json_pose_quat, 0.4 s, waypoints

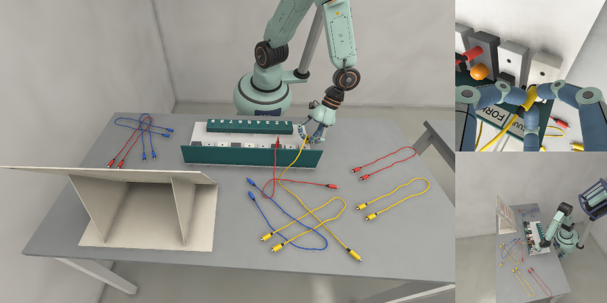R 396 59 84, 23 -37 -90, 50 84 -22, 15, tips 0 -15 132, 14 8 141, -13 8 132. Base. Camera 951 -306 688, -67 6 -74, 11 99 -2
{"arm": {"position": [0.396, 0.059, 0.084], "rotation": [0.163, 0.237, 0.945, -0.155], "gripper": 0.015, "thumb": [0.000, -0.015, 0.132], "index": [0.014, 0.008, 0.141], "middle": [-0.013, 0.008, 0.132]}, "base": [0.000, 0.000, 0.000]}

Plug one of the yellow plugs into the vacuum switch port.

{"arm": {"position": [0.395, 0.056, 0.064], "rotation": [0.186, 0.249, 0.940, -0.141], "gripper": 0.000, "thumb": [0.000, -0.009, 0.128], "middle": [-0.008, 0.002, 0.127]}}
